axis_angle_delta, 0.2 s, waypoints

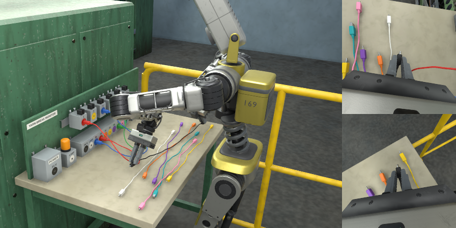R 243 -377 55, -17 -56 -81, -96 28 0, 13. L 355 175 59, 10 58 -81, 99 -16 1, 13. Base. Camera -263 1305 809, 35 -85 -38, -91 -40 6

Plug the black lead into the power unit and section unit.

right position: 2.2 4.9 5.3; rotation: -0.03 0.02 1.00 10.9; gripper: 0.0
left position: -1.8 2.2 3.9; rotation: 0.06 0.06 -1.00 9.4; gripper: 0.0
